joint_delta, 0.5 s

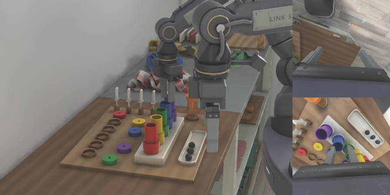R joints -6 26 -5 98 -21 58 -21, 468 -229 157, 0 0 -100, -57 82 0, 33. L joints 10 -1 -3 91 -20 85 -12, 361 381 325, 0 0 -100, 0 100 0, 110. Torso joints 586. Base. Camera 415 1267 758, 8 -92 -37, -100 -7 -2

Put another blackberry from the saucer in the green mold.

R421510520647454389581500 L500501500499500500500500 B500500500
